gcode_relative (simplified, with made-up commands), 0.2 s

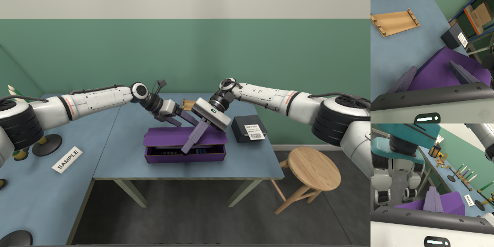R 394 -2 934, -70 60 -39, 51 80 32, 0. L 568 -11 849, 6 -68 -73, -47 -67 58, 110. Base. Head 0 50. Camera 146 0 1359, 64 0 -77, 0 -100 0

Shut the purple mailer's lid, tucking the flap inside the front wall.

T1 G91 G1 X0.9 Y-1.0 Z-5.7 A-0.2 B-7.3 C0.7 S0.0
T2 G91 G1 X-1.0 Y0.1 Z-4.0 A0.0 B0.0 C0.5 S109.7
